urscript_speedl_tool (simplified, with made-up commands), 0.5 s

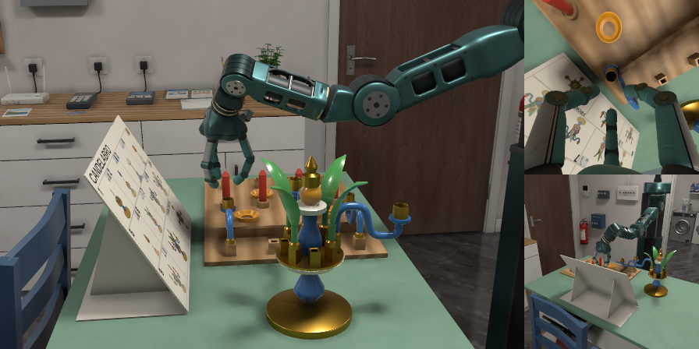R -88 421 1213, -4 100 0, 47 2 -88, 43, tips 0 -29 153, 26 15 152, -26 15 152. Base. Camera 571, 0 32 95, 100 1 0

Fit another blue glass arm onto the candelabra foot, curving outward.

speedl(in_tool([0.027, -0.020, 0.022, -0.04, 0.06, 0.11]), a=5)
rq_move(181)
set_thumb([0.000, 0.000, 0.000])
set_index([0.000, 0.000, 0.000])
set_middle([0.000, 0.000, 0.000])
set_base([0.000, 0.000, 0.000])
